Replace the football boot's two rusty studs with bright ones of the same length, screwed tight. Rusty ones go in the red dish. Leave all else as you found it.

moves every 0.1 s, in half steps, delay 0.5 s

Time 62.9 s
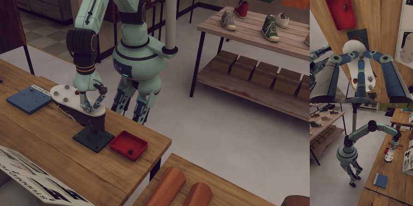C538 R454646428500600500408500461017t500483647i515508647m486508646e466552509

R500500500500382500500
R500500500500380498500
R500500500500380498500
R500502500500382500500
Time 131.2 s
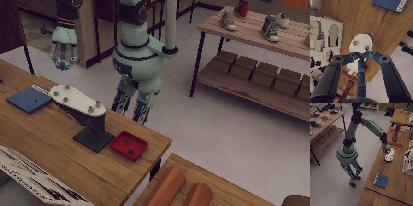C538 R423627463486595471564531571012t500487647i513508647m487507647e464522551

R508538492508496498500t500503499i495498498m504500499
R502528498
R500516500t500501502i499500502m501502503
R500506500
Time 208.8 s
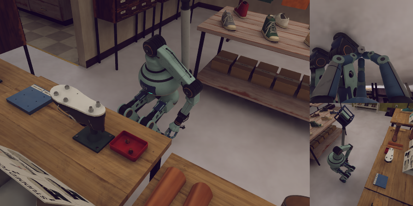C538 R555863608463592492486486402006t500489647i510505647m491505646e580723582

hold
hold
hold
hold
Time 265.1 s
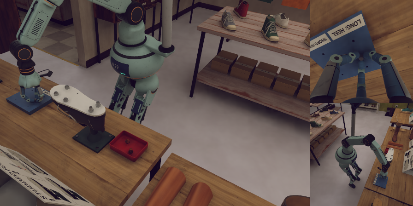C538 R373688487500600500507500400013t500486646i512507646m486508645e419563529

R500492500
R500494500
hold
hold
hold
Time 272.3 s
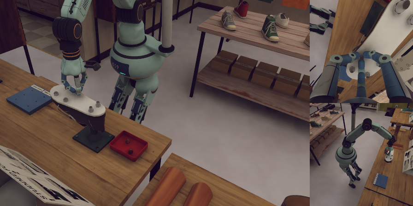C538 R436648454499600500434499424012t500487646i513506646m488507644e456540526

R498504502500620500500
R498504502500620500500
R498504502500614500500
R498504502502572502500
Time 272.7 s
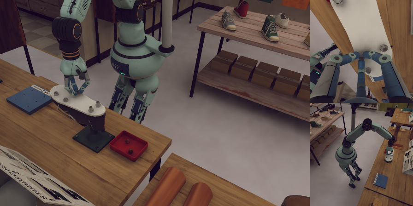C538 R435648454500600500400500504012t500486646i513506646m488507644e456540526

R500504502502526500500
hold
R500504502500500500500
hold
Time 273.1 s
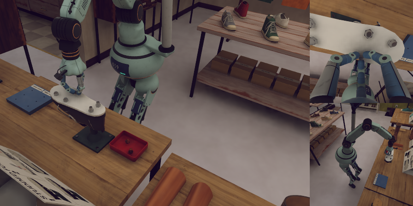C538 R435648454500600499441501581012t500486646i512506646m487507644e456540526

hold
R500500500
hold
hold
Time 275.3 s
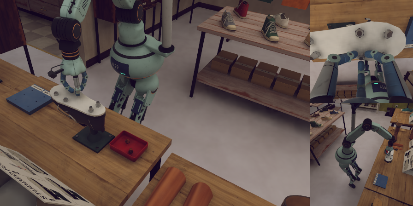C538 R435648454500600500459500591022t500481646i516509646m483509645e456540526

R500500500500380500500
R500500500500382500500
R500500500500380498500
R500500500500382498500
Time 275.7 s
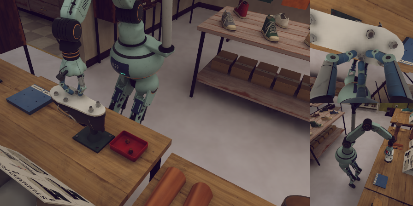C538 R435648454499600500414500552027t500479646i519511647m482510646e456540526

R500500500500380500500
R500500500500380500500
R500500500500380500500
R500500500500382500500
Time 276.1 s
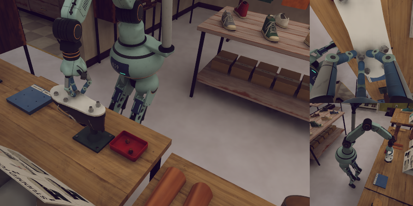C538 R435648454499600500403499476027t500479646i519511647m481510647e456540526

R500500500500382500500
R500500500500380500500
R500500500500378500500
R500500500500382500500
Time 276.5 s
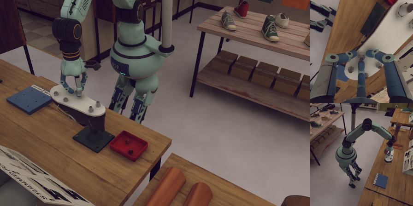C538 R435648454500600500459500409027t500479646i519511647m481510647e456540526

R500500500500382500500
R500500500500382500500
R500500500500380500500
R500500500500380500500
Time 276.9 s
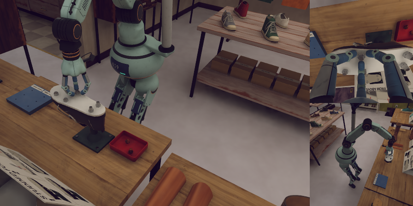C538 R435648454500600499545500411027t500479646i519511647m481510647e456540526

R500500500500380500500
R500500500500378500500t500504501i495497500m504498500
R500500500500380500500
R500500500500392500500t500504500i495497500m505498500
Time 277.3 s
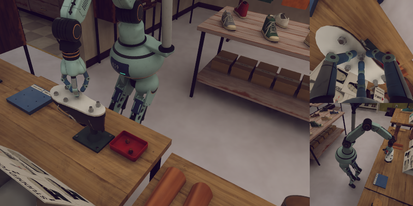C538 R435648454500600500598500479027t500479646i519511647m481510647e456540526

R500500500500436500500t500506500i495497500m505497500
R500500500500478500500t500506500i495497500m505497500
Rt500505500i499499500m505497500
Rt500503498i495497497m504498497
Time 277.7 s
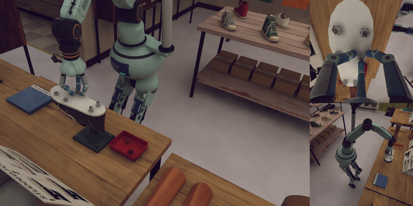C538 R435648454500600500577500563023t500480647i517510647m483510647e456540526

R500502500500512500500t500506496i491494495m508495495
R500502500500554500500t500509494i487492492m512493492
R500500500500598500500t500509495i488493493
R500500500500616500500m510493494
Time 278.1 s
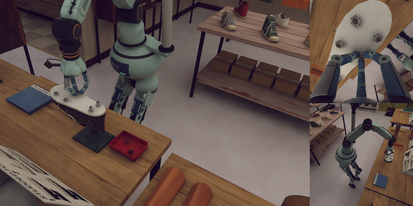C538 R435648454500600500546500589014t500485648i513508648m487508648e456540526

R500500500500618502500t500508496
R500500500500620502500
R500500500500620500500
R500500500500620500500
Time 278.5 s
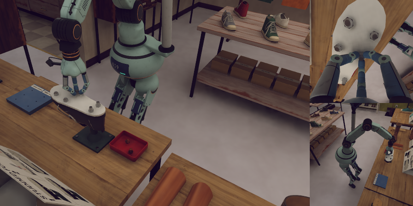C538 R435648454500600500576500564012t500486646i512506647m488508646e456540526

R498500500500620500500
R500500500500618500500
R500500500500618500500
R500500500500618500500
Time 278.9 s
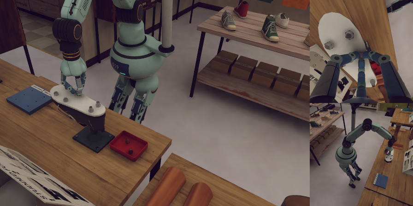C538 R436648454499600500600501492012t500485646i512506647m488507646e456540526

R500500502500622500500i488496494
R500500502500620500500
R500500502500620500500
R500500500500620500500
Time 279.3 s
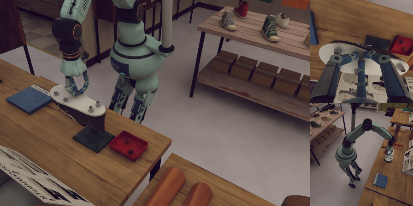C538 R435648454500600500557500418012t500485646i512506646m488507646e456540526

R500500500502620500500
R500500502502618500500
R500500502500618502500
R500502502500620502500
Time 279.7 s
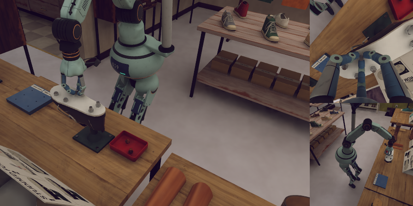C538 R435648454500600499471499404012t500486646i512507646m488507646e456540526

R500502500500620500500
R500500500500620500500
R500500500500620500500t500506497i491497496m507494496
R500502500500620500500t500502499i497499499m502498499
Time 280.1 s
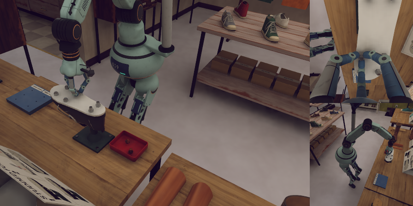C538 R435648454500600500407500463012t500486646i512506646m488508646e456540526

R500502500500596500500t500499500i501501500m499501500
R500500500500512500500t500497500i503502500m497502500
R500500500500426500500t500495500i505504500m495503500
R500500500500388500500t500494500i506504500m494503500
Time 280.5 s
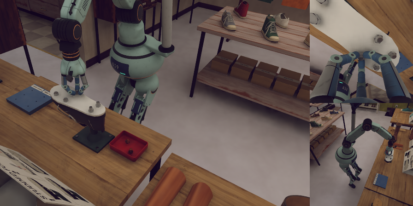C538 R435648454499600500413500550012t500486646i512506646m488508646e456540526

R502500500500380500500m496502500
R500500500500378500500i502502500
R500500500500380500500m499500500
R500500500500380498500
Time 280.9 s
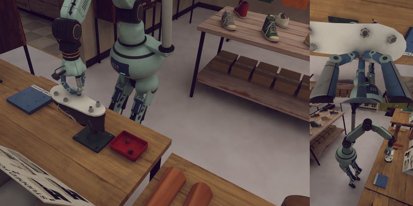C538 R435648454500600500436500577017t500483646i514507646m486509646e456540526

R500500500500382498500
R500500500500382500500t500501500
R500500500500382500500
R500500500500380500500
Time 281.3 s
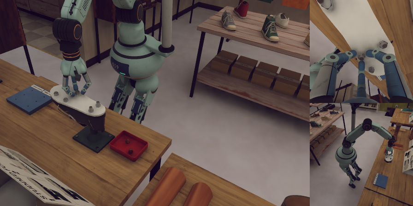C538 R435648454499600500400499497028t500478646i519511646m482511646e456540526

R500500500500380500500
R500500500500380500500
R500500500500380500500
R500500500500380500500
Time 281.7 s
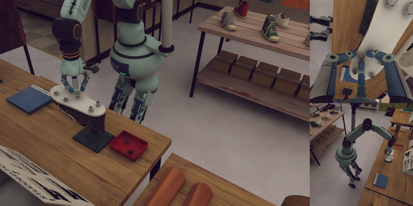C538 R435648454500600500448499414027t500478646i519511646m481511646e456540526

R500500500500382500500
R500500500500382500500
R500500500500382500500
R500500500500378500500
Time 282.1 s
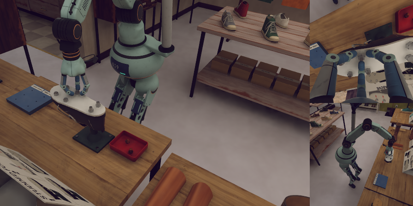C538 R435648454500600500524500403027t500479646i519511646m481511646e456540526

R500500500500378500500
R500500500500380500500
R500500500500382500500t500504500i496498500m504497500
R500500500500380500500
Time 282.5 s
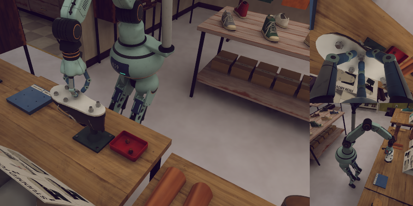C538 R435648454500600500590500457027t500479646i519511646m481511646e456540526

R500500500500392500500t500505500i496498500
R500500500500434500500t500505500i496497500m504498500
Rt500504500i496497500m504498500
Rt500499500i496497500m504498500
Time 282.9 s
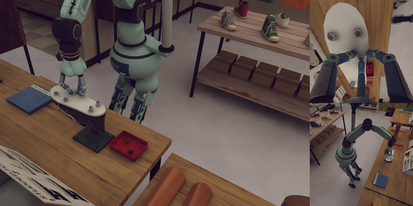C538 R435648454500600500590500544027t500479646i519511646m481511646e456540526

Rt500499500i498499500m501500500
R500502500500512500500t500504498i496498498m504498498
R500502500500554500500t500509497i492496495m508495495
R500502500500598500500t500509496i490495494m510494494
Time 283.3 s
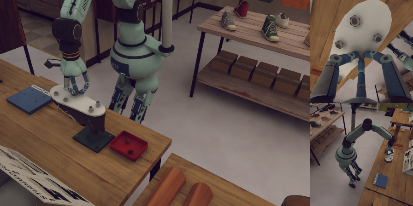C538 R435648454500600500546500589016t500484647i514508647m486508647e456540526

R500500500500618500500t500507497i492496495m508495495
R500500500500620500500t500507497i491495495m509494495
R500500500500618500500t500508497i490495495m510494495
R500500500500618500500t500508496i489494494m510493494
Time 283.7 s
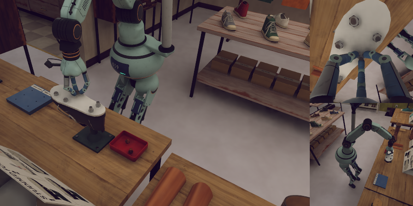C538 R435648454500600500553500585014t500484647i513507647m487508647e456540526

R500500500500620500500
R500500500502620500500
R500500500502620500500i489495494
R500500500500618500500
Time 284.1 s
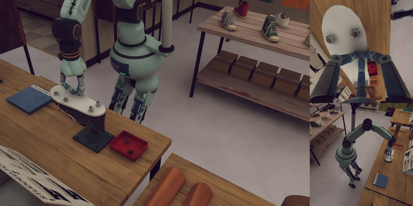C538 R435648454500600500600500504012t500486646i512507646m488508646e456540526

R500500500500620500500
R500500500500620500500
R500500500500620500500
R500500500500620500500
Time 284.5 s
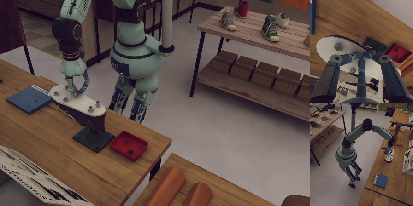C538 R435649454500600500573500432012t500486646i512507646m488508646e456540526

R500500500500620500500
R500500500500618500500
R500500500500618500500
R500500500500622502500
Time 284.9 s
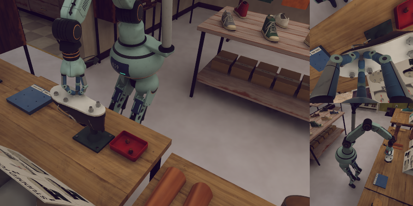C538 R435649454500600500493500400012t500486646i512507646m488508646e456540526

R500500500500618502500
R500500500500618500500
R500502500500622500500
R500502500500622500500t500506498i492497497m507495497
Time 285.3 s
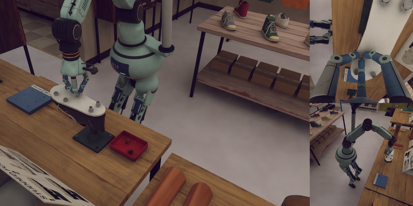C538 R435649454500600500417500444012t500486646i512507646m488508646e456540526

R500502500500620500500t500502499i498499499m502499499
R500502500500596502500t500499500i501501500m499500500
R500500500500510502500t500497500i503502500m497501500
R500500500500424500500t500495500i504503500m495502500
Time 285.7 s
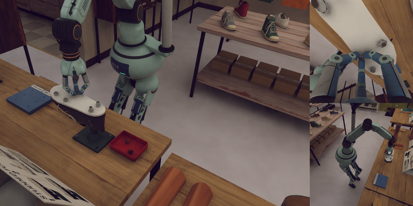C538 R435649454500600500404500529012t500486646i512507646m488508646e456540526

R500500500500388500500t500494500i505503500m494503500
R500500500500380500500m496502500
R500500500500382500500i502501500
R500500500500380500500
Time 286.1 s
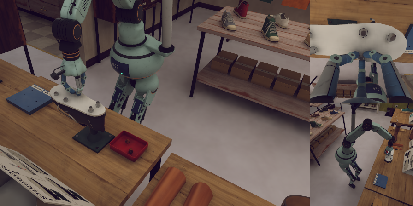C538 R435648454499600500448500585015t500485646i514507646m487509646e456540526

R500500500500380498500
R500500500502380498500
R500500500500380500500
R500500500500380500500
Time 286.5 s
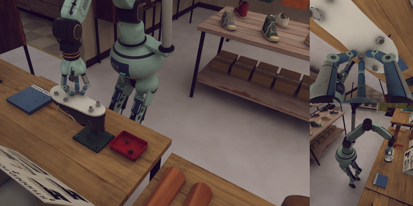C538 R435648454499600500402499520026t500479646i518510646m482511646e456540526

R500500500500380500500
R500500500500380500500
R500500500500382500500
R500500500500380500500
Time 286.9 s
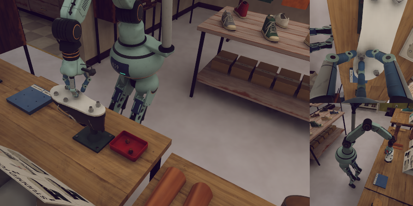C538 R435648454500600500423500436027t500478646i518510646m482511646e456540526

R500500500500380500500
R500500500500382500500
R500500500500380500500
R500500500500382500500
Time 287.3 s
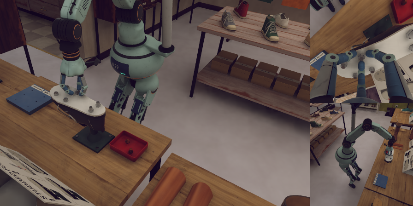C538 R435648454499600500501500400027t500478646i518510646m482511646e456540526

R500500500500382500500
R500500500500382500500
R500500500500380500500
R500500500500382500500t500504500i496498500m504498500
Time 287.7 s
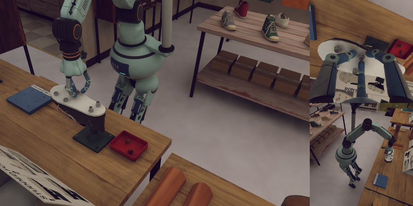C538 R435648454500600499579500439027t500478646i518510646m482511646e456540526

R500500500500380500500
R500500500500392500500t500504500m504498500
R500500500500436500500t500504500i496498500m504497500
Rt500504500i496498500m504497500
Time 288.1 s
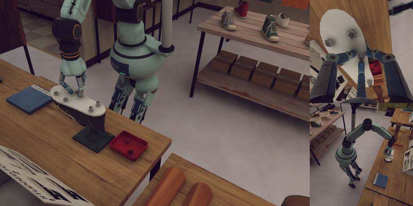C538 R435648454500600500597500524027t500478646i518510646m482511646e456540526

Rt500504500i496498500m504497500
Rt500501500i499500500m501499500
R500502500500512500500t500503498i495497497m505497497
R500502500500554500500t500507496i491495494m509495494
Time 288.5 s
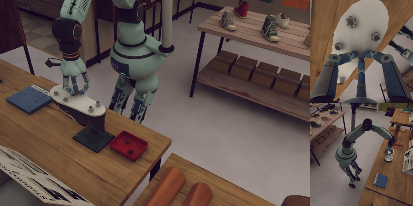C538 R435648454500600500550500587019t500482646i515509646m485509646e456540526

R500502500500598500500t500509495i489494493m511493493
R500500500500616500500t500508496i489495494m510494494
R500500500500618500500
R500500500500618500500t500507497i490495495
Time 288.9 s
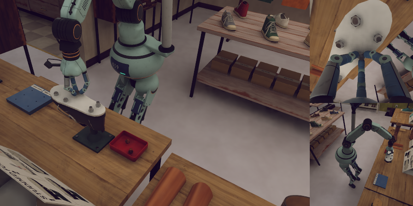C538 R435648454500600500547500588015t500484647i513508647m487508647e456540526

R500500500500618500500
R500500500502620500500
R500500500502620500500
R500500500500620500500
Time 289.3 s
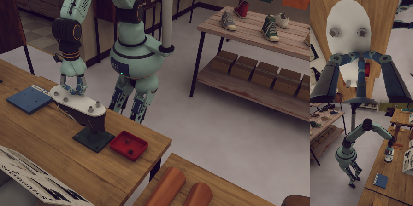C538 R435649454500600500593500536012t500486646i512507646m488507646e456540526

R500500502500620500500
R500500502500620500500
R500500500500620500500
R500500500500620500500
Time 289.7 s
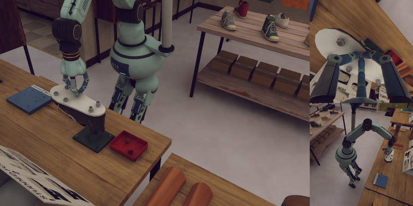C538 R435649454500600500587500450013t500485646i513507646m488507646e456540526

R500500500500620500500
R500500500500620500500
R500500500500618500500
R500500500500620500500
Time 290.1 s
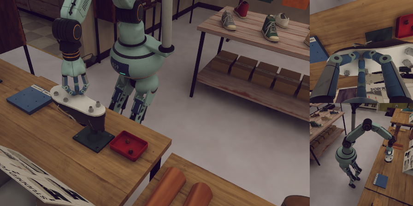C538 R435649454500600500515500401013t500486646i513507646m488508646e456540526

R500500500500618500500m509493495
R500500500500620500500
R500500500500620500500
R500502500500620500500
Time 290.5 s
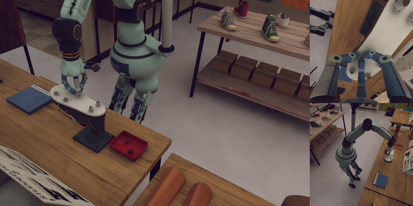C538 R435649454500600500432500427013t500486646i513507646m488508646e456540526

R500502500500618502500t500505498i493497497m506495497
R500502500500620502500t500501499i498499499m502499499
R500502500500598500500t500499500i501501500m499501500
R500500500500510500500t500497500i503502500m497502500
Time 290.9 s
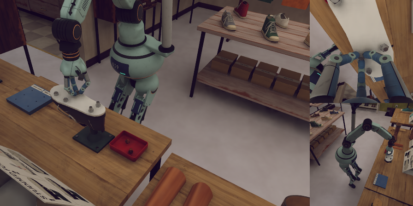C538 R435649454500600500400500508013t500486646i513507646m488507646e456540526

R500500500500426500500t500496500i504503500m496502500
R500500500500388500500i503502500
R500500500500380500500m497501500
R500500500500380500500
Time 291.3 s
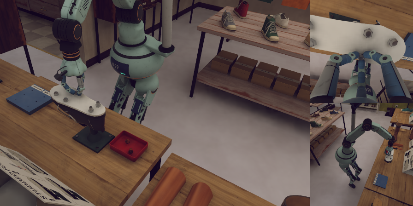C538 R435649454499600500442500581014t500485646i513507646m488508646e456540526

R500500500500380500500
R500500500500382500500
R500500500500380500500
R500500500502380500500t500499500
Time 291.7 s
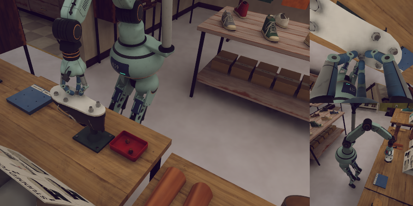C538 R435648454499600500409500542022t500481646i517509646m484510646e456540526

R500500500502380500500i501501500m499500500
R500500500500380498500t500499500
R500500500500380498500
R500500500500380500500
